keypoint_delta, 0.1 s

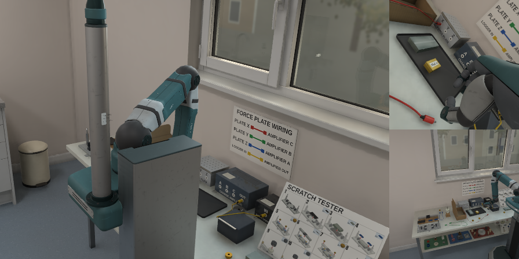R 22 891 1501, 5 100 5, 49 -7 87, 12, tips 17 28 107, 18 66 108, 6 43 74. Base. Camera 1012, 2 36 93, 100 -6 0

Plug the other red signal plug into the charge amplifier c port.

R498509498526497492515499487t500500500i500499500m500500500 B500500500
